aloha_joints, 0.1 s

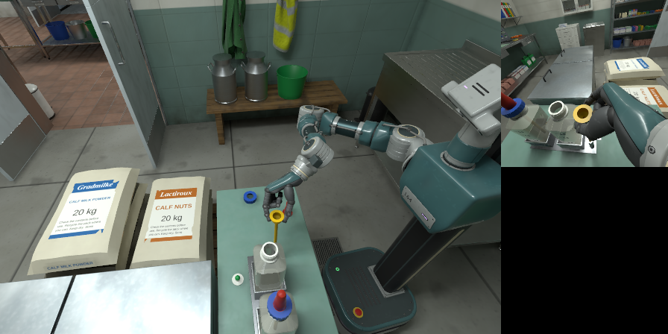R joints 80 51 -66 124 52 -70 109, 547 -30 268, 23 66 -72, 94 -33 0, 16, tips 15 25 124, 15 68 126, 6 44 66, -10 40 59, -21 41 53. Torso joints 596. Camera 699 354 890, -14 -69 -71, -97 22 -2
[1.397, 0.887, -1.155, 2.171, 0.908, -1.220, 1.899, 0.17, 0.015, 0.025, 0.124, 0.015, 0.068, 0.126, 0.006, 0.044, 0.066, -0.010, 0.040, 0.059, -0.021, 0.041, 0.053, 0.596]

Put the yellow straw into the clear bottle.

[1.458, 0.863, -1.110, 2.144, 0.991, -1.278, 1.869, 0.01, 0.016, 0.030, 0.123, 0.016, 0.061, 0.124, 0.006, 0.044, 0.066, -0.010, 0.041, 0.059, -0.021, 0.041, 0.053, 0.605]
